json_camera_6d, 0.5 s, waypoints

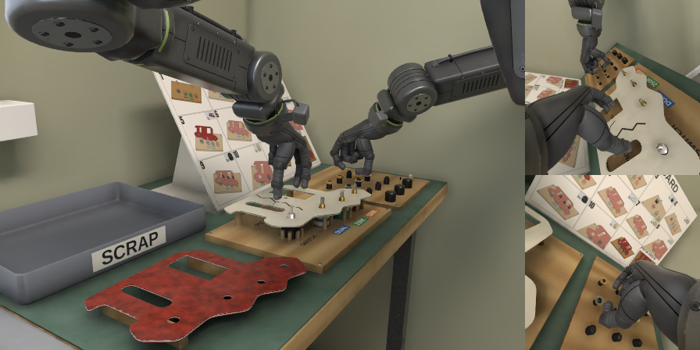R 172 -4 923, -6 95 31, -67 -26 69, 14, tips 14 20 90, 14 58 91, 5 36 62, -8 34 55, -18 33 50. L 43 19 749, 0 97 25, -53 21 -82, 61, tips 13 -3 105, 20 -76 105, 5 -76 105, -8 -34 56, -18 -33 50. Base. Camera 273, 1 -96 -26
{"right": {"position": [0.172, -0.004, 0.923], "rotation": [-0.736, 0.171, -0.655, -0.674, -0.265, 0.689], "gripper": 0.014, "thumb": [0.014, 0.020, 0.090], "index": [0.014, 0.058, 0.091], "middle": [0.005, 0.036, 0.062], "ring": [-0.008, 0.034, 0.055], "little": [-0.018, 0.033, 0.050]}, "left": {"position": [0.043, 0.019, 0.749], "rotation": [0.847, 0.139, -0.513, -0.532, 0.213, -0.819], "gripper": 0.061, "thumb": [0.013, -0.003, 0.105], "index": [0.020, -0.076, 0.105], "middle": [0.005, -0.076, 0.105], "ring": [-0.008, -0.034, 0.056], "little": [-0.018, -0.033, 0.050]}, "base": [0.000, 0.000, 0.000]}

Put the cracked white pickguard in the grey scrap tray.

{"right": {"position": [0.171, -0.004, 0.923], "rotation": [-0.736, 0.171, -0.655, -0.674, -0.265, 0.689], "gripper": 0.013, "thumb": [0.014, 0.020, 0.090], "index": [0.014, 0.059, 0.091], "middle": [0.005, 0.036, 0.063], "ring": [-0.008, 0.034, 0.055], "little": [-0.018, 0.033, 0.050]}, "left": {"position": [0.039, 0.039, 0.755], "rotation": [0.847, 0.143, -0.512, -0.531, 0.216, -0.819], "gripper": 0.061, "thumb": [0.013, -0.003, 0.105], "index": [0.020, -0.076, 0.105], "middle": [0.005, -0.076, 0.105], "ring": [-0.008, -0.034, 0.056], "little": [-0.018, -0.033, 0.050]}, "base": [0.000, 0.000, 0.000]}
